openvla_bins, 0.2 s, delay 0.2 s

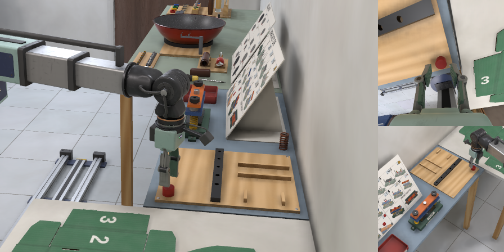R -49 121 1311, -4 92 39, -34 36 -87, 43. Camera 1487, 4 -92 -39

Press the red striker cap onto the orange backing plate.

128 135 131 128 128 128 114
